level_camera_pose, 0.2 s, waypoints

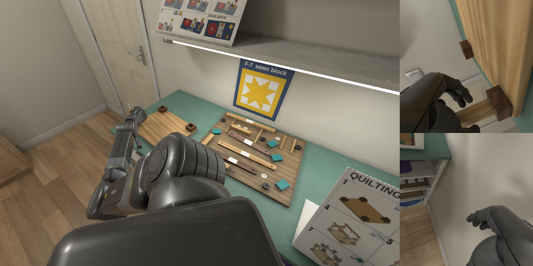R 355 417 -397, -26 97 0, 97 26 2, 96, tips 15 -12 123, 21 106 124, 4 106 125, -13 107 122, -28 104 102. L -355 537 689, -68 35 65, -69 0 -72, 36, tips 15 -21 124, 23 -72 125, 7 -72 125, -10 -40 65, -21 -39 59. Base. Head 79 44. Camera 621, 0 69 72, 100 0 0
R589604151474597500597526502096t500500500i500500500m500500500r500500500l500500500 L411634422432535565431500428036t500500500i500500500m500500500r500500500l500500500 B500500500 E500500

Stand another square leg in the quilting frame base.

R589605151474597499597526502096 L411624422431534565431500427036i500501500m500501500r500500501l500500501
